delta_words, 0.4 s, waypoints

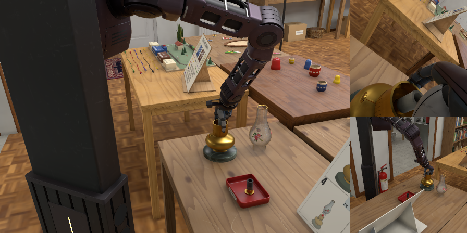R 147 557 1051, 0 100 0, -11 0 99, 64, tips 12 1 104, 20 78 105, 5 78 106, -9 34 54, -18 32 49. Base. Camera 684, -2 44 90, 100 5 0

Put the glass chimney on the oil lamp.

R up 21 ccw 1 close 1t499499500i500500500m500500500r500500501l500500501
